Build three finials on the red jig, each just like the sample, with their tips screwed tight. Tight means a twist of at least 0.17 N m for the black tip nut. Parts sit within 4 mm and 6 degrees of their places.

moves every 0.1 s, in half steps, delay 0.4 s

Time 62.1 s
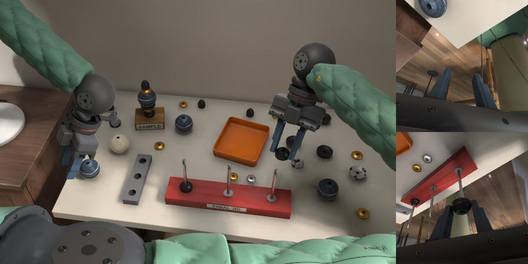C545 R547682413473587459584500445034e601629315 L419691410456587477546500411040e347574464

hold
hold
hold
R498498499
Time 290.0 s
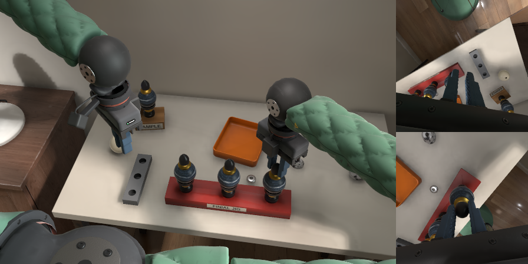C545 R544691408500600500552500414023e603621298 L460659399500600500438500579014e357572463

R498498500502612501500
R498498500502612501500
R498498499502612500500e500502506
R498498499501612498500
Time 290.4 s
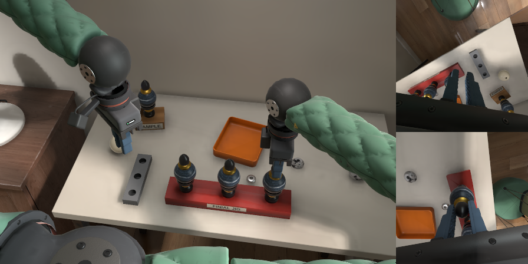C545 R544691408500600499474500403023e603621298 L460659399500600500438500579014e357572463

R498498500502610500500
R498498500502610500500e500498508
R498498500502612500500
R498498499501610498500
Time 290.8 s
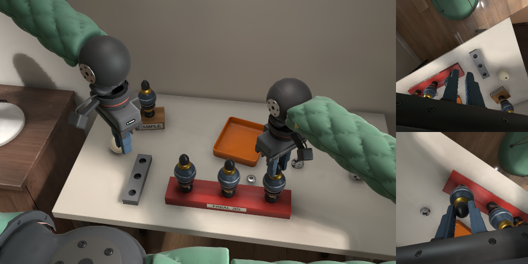C545 R544691408500600499412499453023e603621298 L460659399500600500438500579014e357572463

R498498499500610500500
R498498499500612500500
R498498499500612500500
R498498499500612500500e499500513
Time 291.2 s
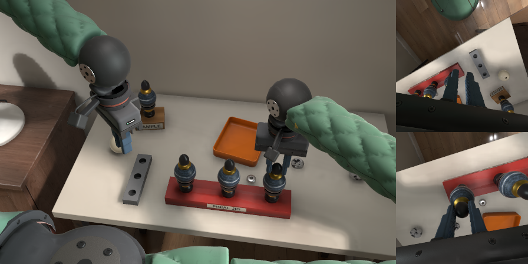C545 R544691408500600500405500531023e603621298 L460659399500600500438500579014e357572463

R498498499500612500500
R498498499500610500500
R498498499502612500500
R498498499502604500515
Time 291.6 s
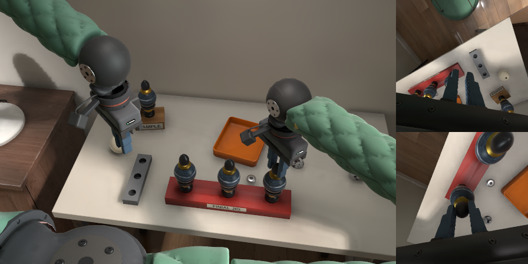C545 R544691408500600500456500590023e603622298 L460659399500600500438500579014e357572463

R498498500502566500513
hold
R496496499500504500500
R496496499500492500500
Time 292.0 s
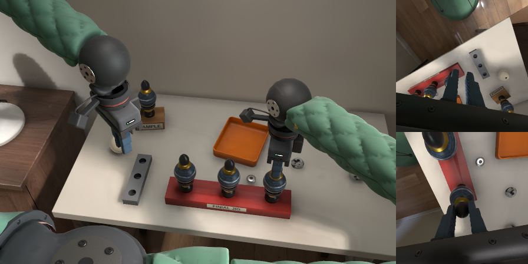C545 R544691408500600500535500594023e603622298 L460659399500600500438500579014e357572463

R498496499500454500500e500494510
R498496499500414500500
R498496499500394500500
R497498497500390500500
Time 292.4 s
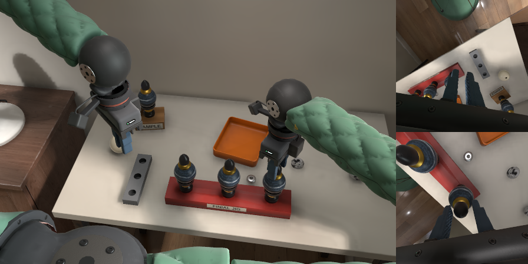C545 R544692409500600500561500580036e603622298 L461659399500600500438500579014e357572463

R498496499500388500500
R498496499500388500500
R498496499502386500500e500494508
R498496499502390500500
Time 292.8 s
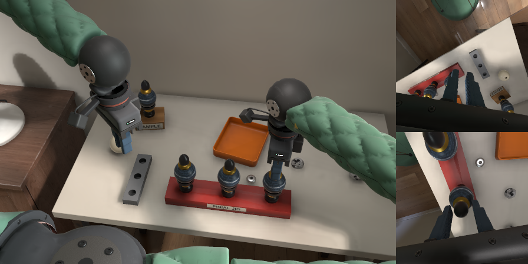C545 R544692408500600500515500599036e603622298 L460659399500600500438500579014e357572463

R498496499500390500500
R498498499500388500500
R498498499500390500500
R498496499500390500500
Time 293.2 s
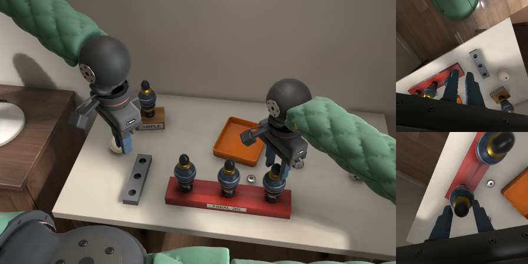C545 R544692408500600500437500578036e603622298 L460659399500600500438500579014e357572463

R498496499500390500500e500498510
R498496499502388500500
R498496499502390500500
R498498499500388500500
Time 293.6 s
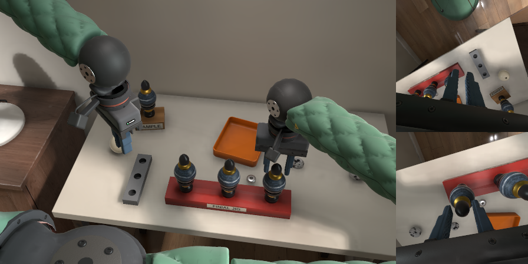C545 R544692408500600500400500509036e603622298 L460659399500600500438500579014e357572463

R498496499500388500500e500498510
R498496499500388500500
R498496499500388498500
R496498499500388498500
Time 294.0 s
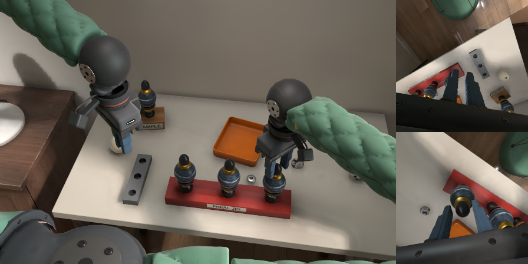C545 R544692408500600500424500435036e603621298 L460659399500600500438500579014e357572463

R496496499500388500500
R498496499500388500500e501496506
R500496498500390500500
R498496499500390500500
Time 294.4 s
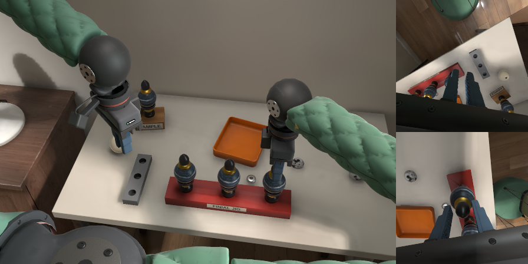C545 R544691408500600500484500401036e603621298 L460659399500600500438500579014e357572463

R498498499500388500500
R498496499500388500500
R498496499500388500500e500496510
R498498499500394498500
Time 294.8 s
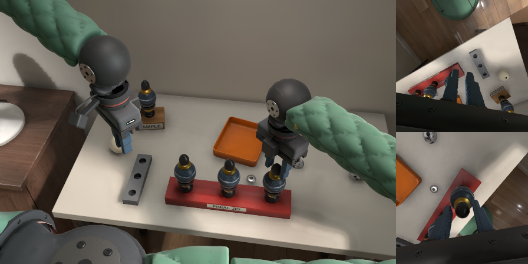C545 R544691409500600500568500427036e603620298 L460659399500600500438500579014e357572463

R498496499500434498500
R496496499500476500500
hold
R498498499500500500478
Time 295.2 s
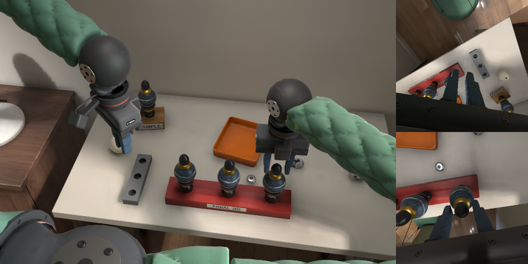C545 R544692408500600500600500500036e603620298 L460659399500600500438500579014e357572463

hold
hold
R498496499
hold
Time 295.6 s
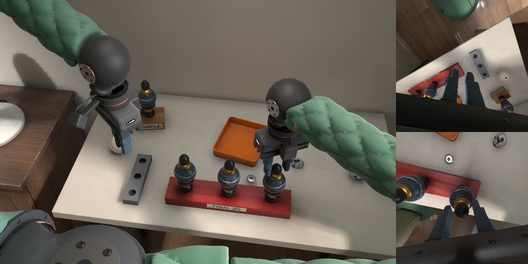C545 R544691409500600500596500529036e603620298 L460659399500600500438500579014e357572463

hold
hold
hold
R498496499500546500500
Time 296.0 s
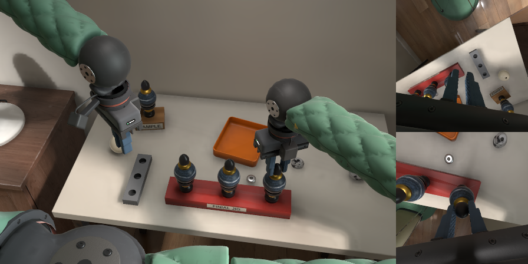C545 R544692408500600500596500529024e603620298 L460659399500600500438500579014e357572463

R498496499500590500500
R498496499500610500500
R498496499500610500500e500498510
R498496499502612500500
R498496499502614500500
R498496499502610500500
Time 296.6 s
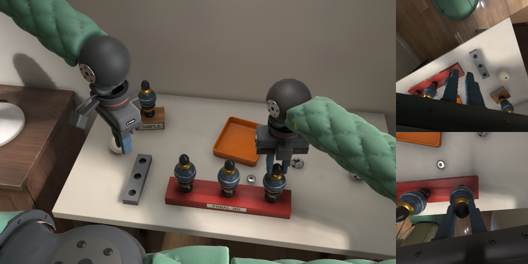C545 R544692408500600500599500488023e603621298 L460659399500600500438500579014e357572463

R496496499500610500500
R496496499502612500500
R498496500502612500500e500500508
R498496499502612501500
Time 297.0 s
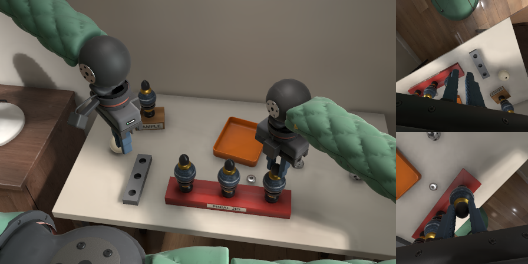C545 R544692408500600500567500426023e603621298 L460659399500600500438500579014e357572463

R498496499502610500500
R498496499502610500500
R498496500502612500500e500500508
R498496500502612500500
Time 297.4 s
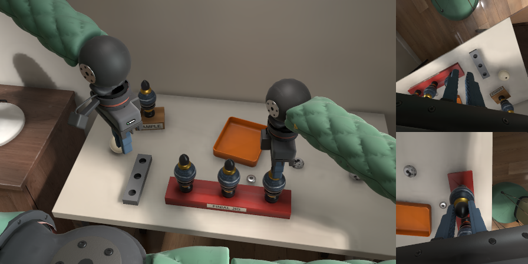C545 R544692408500600499484499401023e603621298 L460659399500600500438500579014e357572463

R498496500500612500500
R498496499500612500500
R498496499500610500500e500502508
R496496499500610500500
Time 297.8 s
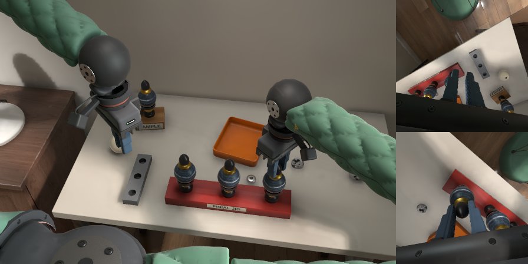C545 R544692408500600500424500435023e603621298 L460659399500600500438500579014e357572463

R496496499502610500500
R496496499502612500500
R498496499500612500500e500496510
R498496500500612500500
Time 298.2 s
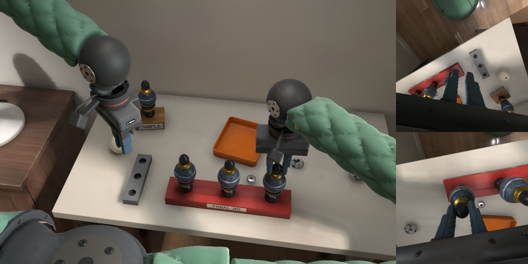C545 R544692408500600500401500511023e603622298 L460659399500600500438500579014e357572463

R498496500500610500500
R498496499502610500500
R498496499502610500500
R498496499502612500500
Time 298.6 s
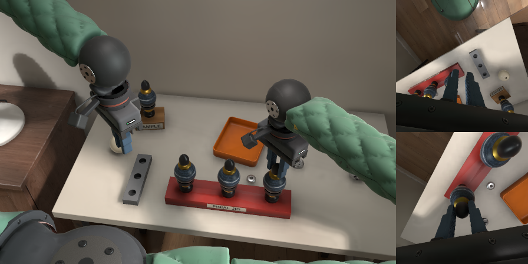C545 R544692408500600500439500579023e603622298 L460659399500600500438500579014e357572463

R498496499502604500514e501500504
R498496500502566500513
R498496500
hold
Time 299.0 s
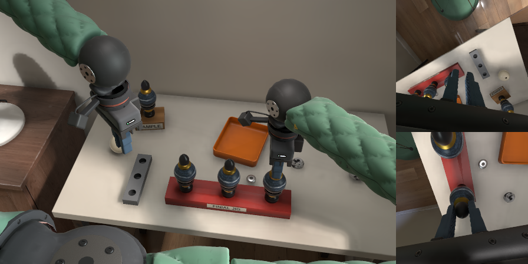C545 R544692408500600499525501597023e603622298 L460659399500600500438500579014e357572463

R497496497500492500500
R498496499500456500500
R498496499500414500500
R498498499500394500500
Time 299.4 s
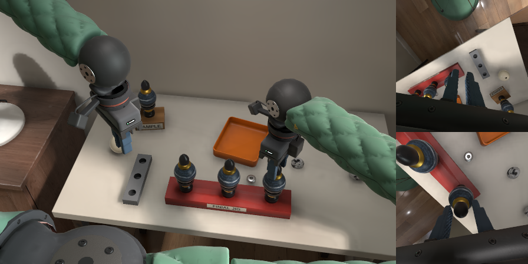C545 R544692409500600500560500580036e603622298 L460659399500600500438500579014e357572463

R498498499500388500500e500496510
R496496499500388500500
R496496499502390500500
R497498497500390500500
